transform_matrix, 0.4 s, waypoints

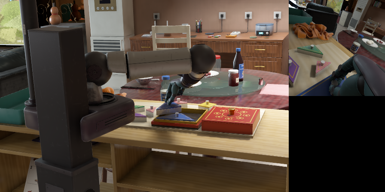R 612 82 99, -13 39 -91, 68 71 20, 5, tips 16 33 124, 25 53 126, 7 54 125, -10 43 56, -22 42 51. Base. Camera -996 -1000 639, 77 58 -26, 59 -80 -5
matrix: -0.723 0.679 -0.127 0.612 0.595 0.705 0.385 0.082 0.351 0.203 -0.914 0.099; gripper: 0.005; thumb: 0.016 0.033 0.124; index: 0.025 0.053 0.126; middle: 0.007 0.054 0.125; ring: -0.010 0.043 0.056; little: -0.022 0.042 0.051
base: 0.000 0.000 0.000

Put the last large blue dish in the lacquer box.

matrix: -0.720 0.680 -0.136 0.611 0.593 0.706 0.389 0.083 0.360 0.199 -0.911 0.088; gripper: 0.000; thumb: 0.019 0.045 0.120; index: 0.022 0.045 0.123; middle: 0.006 0.050 0.123; little: -0.021 0.041 0.052
